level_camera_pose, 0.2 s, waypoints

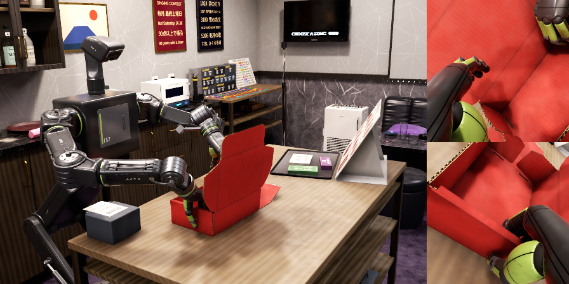R -64 565 1228, -1 100 0, 64 1 77, 4, tips 16 40 122, 22 59 125, 5 60 124, -12 61 120, -27 60 108. L 23 470 1419, 17 98 -10, -49 17 85, 96, tips 15 32 110, 21 -125 111, 4 -126 112, -13 -126 109, -30 -122 87. Base. Camera 592, -1 25 97, 100 3 0
R484641557499600500564501577004t500500500i500500500m500500500r500500500l500500500 L506617605517598490451517585096t500500500i500500500m500500500r500500500l500500500 B500500500

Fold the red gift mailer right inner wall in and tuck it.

R484642557499600499565501576000t503525488i498483493m500491496r500499500l500498499 L504617602521597486465521591096
